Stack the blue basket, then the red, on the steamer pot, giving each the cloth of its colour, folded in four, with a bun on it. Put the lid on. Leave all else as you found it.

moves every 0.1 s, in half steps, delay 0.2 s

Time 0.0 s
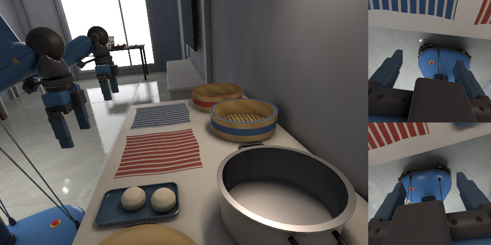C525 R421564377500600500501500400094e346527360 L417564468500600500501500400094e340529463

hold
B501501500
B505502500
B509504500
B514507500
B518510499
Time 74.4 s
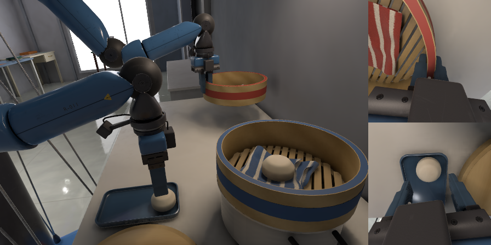C525 R478580345500600500523500403067e401532327 L515561445500600500403500475014e437519436

L505456405498514480500
L504458403498514484500
L504458403499512490500
L504460403497512494500
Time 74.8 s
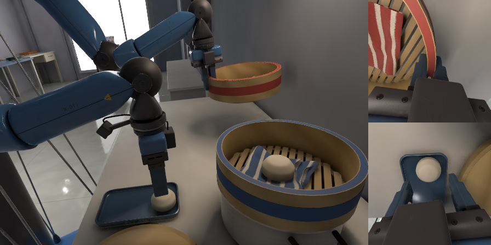C525 R478580345500600500523500403067e401532327 L516551424512599499402512485014e434520428

L502466401498514498500
L500472397498514498500
L495478396498514498500
L491486396498514498500
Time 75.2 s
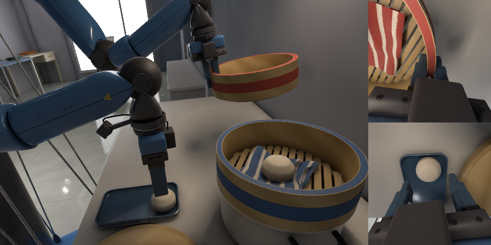C525 R478580345500600500523500403067e401532327 L517544402514599497401514495014e438517420

L489492397498514498500
L489494397498514498500
L487496395500514502500
L487498395503514508500
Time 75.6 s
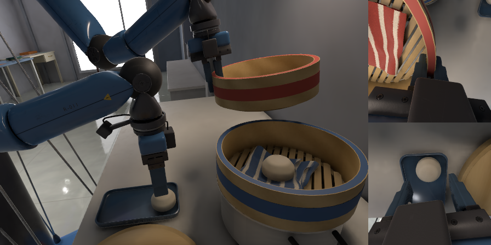C525 R478580345500600500523500403067e401532327 L515542379513599494401513505014e440513410

L487498395508514513500
L487496397510514513500
L490494402505514509500
L490496417502510504500
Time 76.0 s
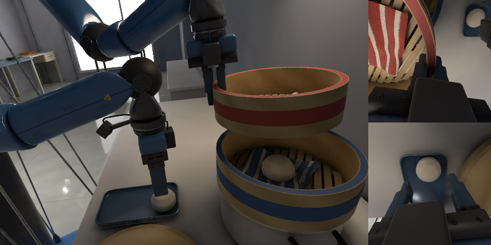C525 R478580345500600500523500403067e401532327 L513542356503600498401503516014e446502396

L494496450500506498500
L498496484
hold
hold
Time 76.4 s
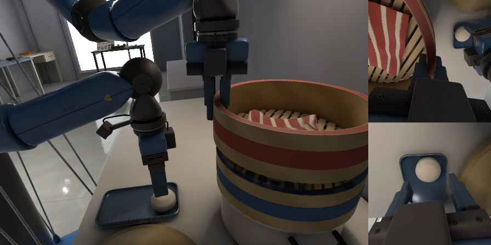C525 R478580345500600500523500403067e401532327 L511542341499600501403499523014e448495388

hold
hold
R500518502 L505512505497500494500
R498536504500498500500 L507526509497500492500
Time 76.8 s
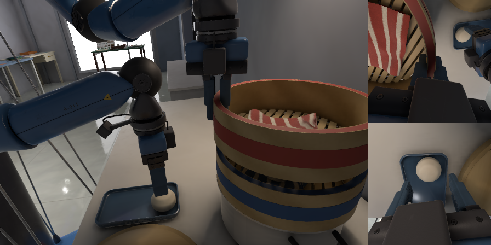C525 R478580345500600500523500403067e401532327 L511542341499600500403499523014e448495388

R498544504 L505526507
R498544502 L502516504500500496500
R500544500 L500514500
R500540500 L500514498
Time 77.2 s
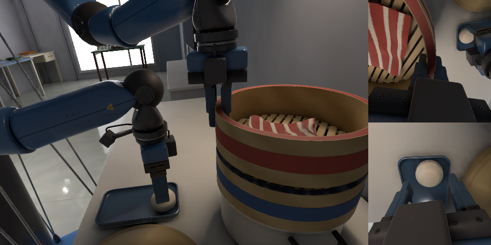C525 R478588346500600500523500403067e400532327 L512546343502600499403502523014e447497390

R498524500
R498506500 L500502500
hold
R500502500502500500479 L500502500500500500518
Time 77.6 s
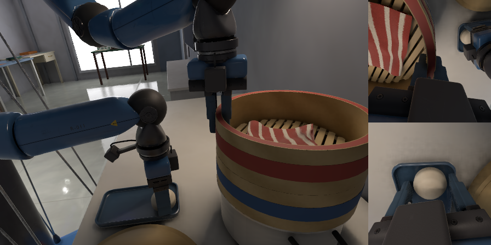C525 R478595346500600499523499403067e400532327 L512549342502600499403502523014e446498390

hold
hold
hold
R498502500
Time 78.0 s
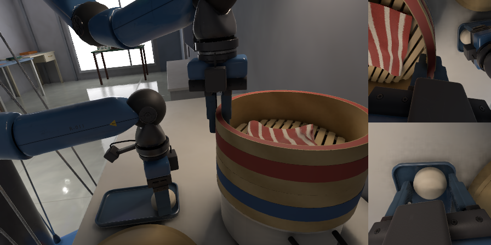C525 R478595346500600500523500403064e400532327 L512549342502600499403502523014e447497390

hold
hold
hold
hold
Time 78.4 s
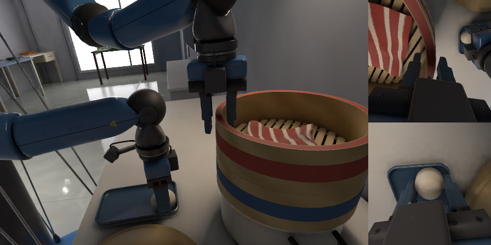C525 R478595346501600500524499403049e400532327 L512549342502600499403502523032e446498390

R498496502 L500466500493500493500
R498488502 L498434504488498483500
R500472502 L489424526486492482500
R500454500 L478432549486486482500
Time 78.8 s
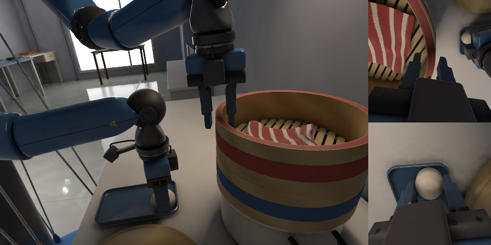C525 R478594346500600500524500403048e400532327 L512542343509599495403510522032e444501392

R506428499501502494500 L467460575484478482500
R512406499502504486500 L459494594484470484500
R516394498504504479500 L456518602489468489500
R520392496505504475500 L458532600492468497503
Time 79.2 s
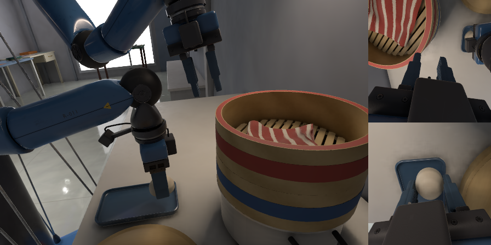C525 R479579346506600501522500402048e399532327 L505533357524596485403525504032e433516404

R522392495507504471500 L457540596494468501500
R526392495507506471500 L459546594496468502500
R531394492505506471500 L459546594499468506500
R539396491505506471500 L459546596499468510500
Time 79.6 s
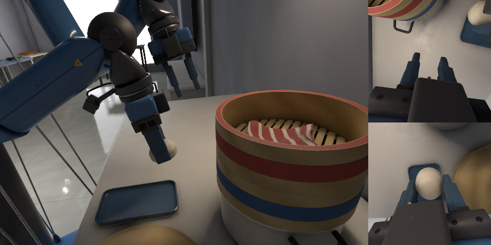C525 R484555345526596505519500402048e398532326 L496541378529595486406526480035e418526418

R549402490505506475500 L459546596499468506500
R561412487504506479500 L459544594498468504503
R578434482500506486500 L459544594501470510500
R594456480499506492500 L459544594502470516500
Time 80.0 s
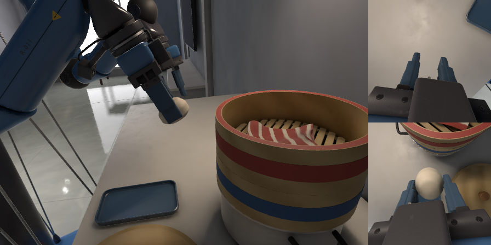C525 R494534343544589507514501401048e407531328 L487551399527596491412521457038e404531427

R604480477498504502500 L461544591502468518500
R608498477497504510500 L461544591502468518500
R610504477498506514500 L460542587502470516500
R606504477498506516500 L465538577501474512503
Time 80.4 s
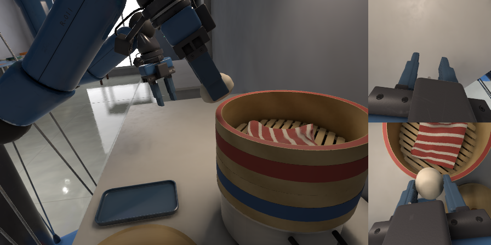C525 R516529338543590504511499401048e428524329 L478560420516599497423511438038e395532432

R592504481497504525500 L479522545501484506500
R578504482498504534500 L492506515
R551500488499502526500
R520500496
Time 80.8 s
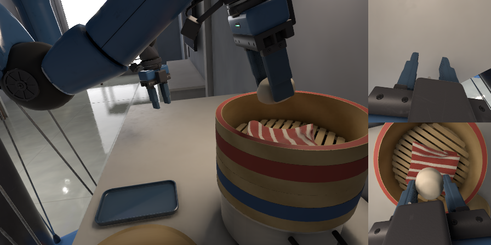C525 R537530334525597501507499400048e451509328 L473566430511599499431507428041e391533433

R500500500500500502500
L498498500
hold
hold
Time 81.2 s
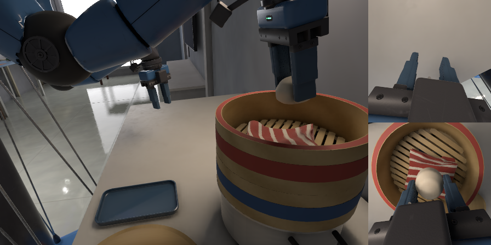C525 R540529333520598501507500400048e455505328 L473566430511599499431507428041e391533433

hold
hold
hold
R498524500499500508500
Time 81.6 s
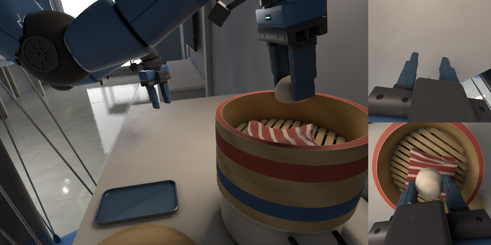C525 R540530333521598501507500400048e455505328 L474566430511599499431507428041e391533433

R498552500498500518500
R500564500499500524500
R504564500499500524500
R502554500500500518500
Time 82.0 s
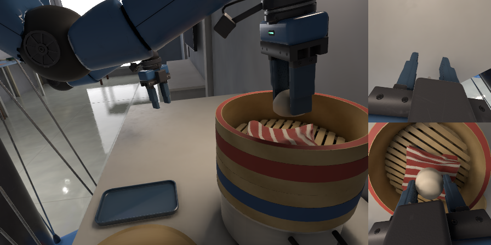C525 R540539333509600500507500400048e458502328 L473566430511599499431507428041e391533433

R498538500499500508500
R498528500
R498524500500500500520
R498514500
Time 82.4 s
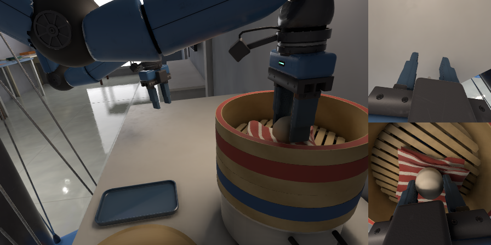C525 R540549333500600500507500400048e461499329 L474566430511599499431507428041e391533433

R500506500
hold
R500500500
hold
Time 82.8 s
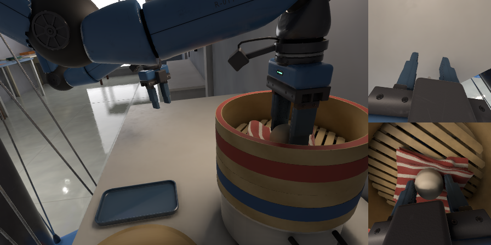C525 R540551333500600500507500400067e460500329 L473566430511599499431507428041e391533433

hold
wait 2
R500494500
R500486500500500498500
R500464500500500486500
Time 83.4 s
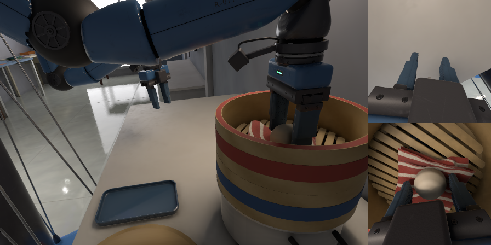C525 R540551333500600500507500400068e460499329 L473566430511599499431507428041e391533433

R498442498501500476500
R485424494501502472500
R468420484501504472497
R442448469501508472500
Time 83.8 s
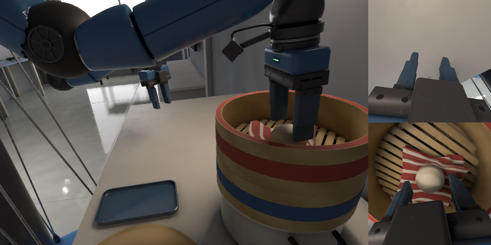C525 R540541333513599500507499400068e454506328 L474566430511599499431507428041e391533433

R418480456501512472500
R407496451499512472500
R405496449497512474497
R405498449498514484500
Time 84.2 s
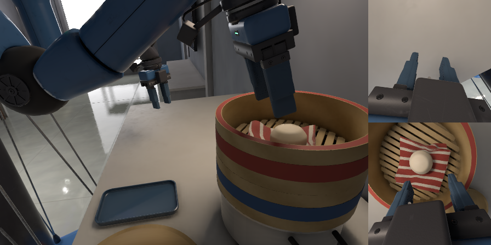C525 R526532325534594499500499400065e435521325 L474566430511599499431507428041e391533433

R405504451500514496500
R412522452498514500500
R418542456498514500500
R427562461500512504500
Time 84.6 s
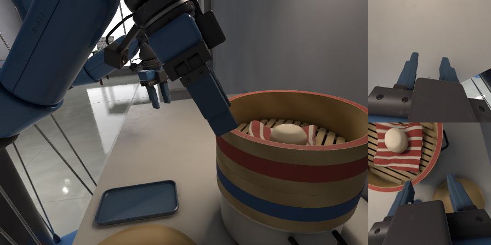C525 R505532315543590494490499401062e415529323 L473566430511599499431507428041e391533433

R435574466501512506500
R440582469501512508500
R442584471503512508500
R444584471502514504500
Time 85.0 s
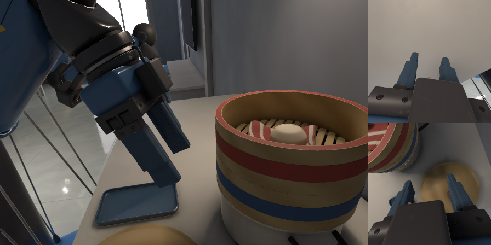C525 R490546306540591490481498402062e396533324 L473566430511599499431507428041e391533433

R444582469500514498500
R446574472499512492500
R453562478499510490500
R472536487
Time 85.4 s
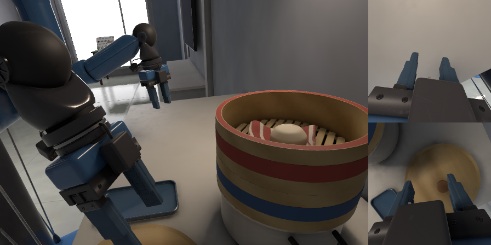C525 R478565300538592488471499404062e379532328 L473566430511599499431507428041e391533433

R491512495
R500502500498500498500
R502500500
R500498500500500500500
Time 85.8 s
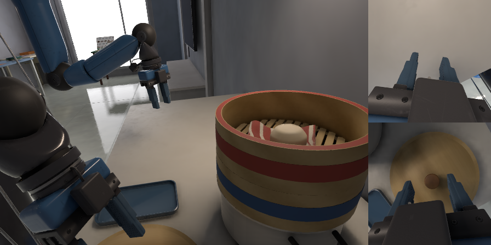C525 R472571297541590486468500405062e373531330 L473566430511599499431507428041e391533433

hold
R500498500
hold
hold
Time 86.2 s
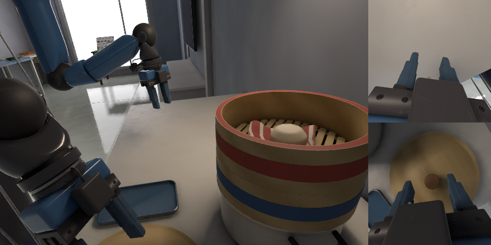C525 R472571297541590486468500405062e373531330 L473566430511599499431507428041e391533433

R498516498
R494534499500502500500
R494540499
R496538498
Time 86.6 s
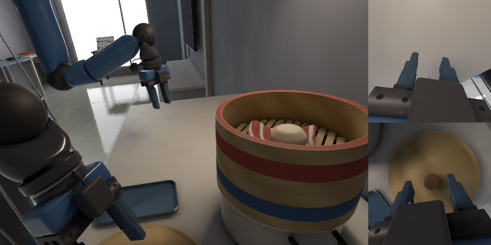C525 R472575297541590486468500405062e373531331 L473566430511599499431507428041e391533433

R498538500
R498534500
R498520500
hold
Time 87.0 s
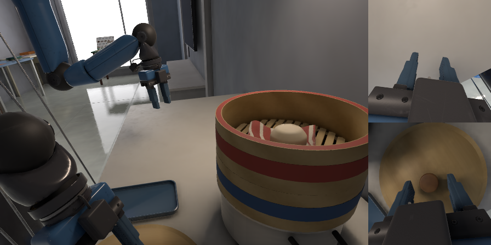C525 R472583297541590486467500405062e372531331 L473566430511599499431507428041e391533433

R500500500
R500500500500500500460
R500500500500500500460
R500500500500500500460
R500500500500500500460
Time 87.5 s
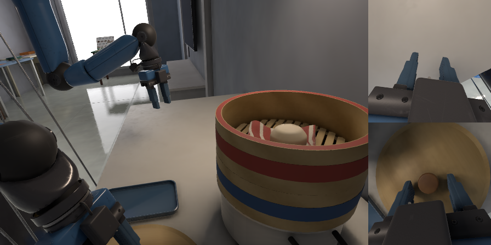C525 R472584297541590486467500406059e372531331 L473566430511599499431507428041e391533433

R500498500500500500462
hold
hold
hold
